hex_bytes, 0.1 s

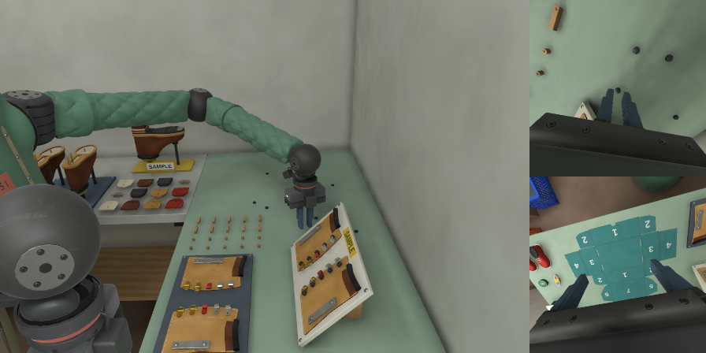R -183 384 271, 0 100 0, 1 0 100, 110. L 91 663 1058, 0 100 0, 94 0 33, 16. Base. Camera 707, -2 43 90, 100 4 0

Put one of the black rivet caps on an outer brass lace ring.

8008008008008008000008007FF819800800800D9C800800800
